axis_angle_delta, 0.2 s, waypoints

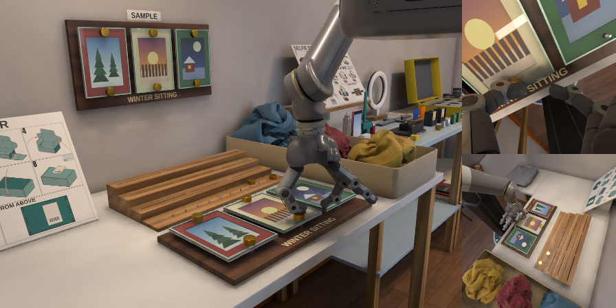R 281 -135 54, -5 -5 -100, -74 -67 7, 33, tips 0 -31 158, 30 125 157, 0 25 160, -30 125 157. Camera 16 666 401, 50 -83 -25, -86 -51 -3

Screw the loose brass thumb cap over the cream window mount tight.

position: -0.7 2.0 -0.5; rotation: -0.55 0.84 0.01 0.9; gripper: 3.3; thumb: 0.0 0.0 0.2; index: 0.0 -0.1 0.0; middle: 0.0 0.0 0.0; ring: 0.0 0.0 0.0
